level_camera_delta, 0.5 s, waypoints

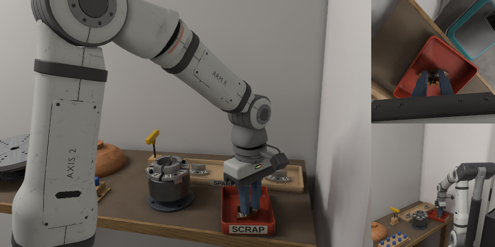R 116 407 584, 0 100 -1, -83 -1 -55, 21. Camera 438, -2 32 95, 100 8 0

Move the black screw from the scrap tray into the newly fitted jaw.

R500500500500500500479
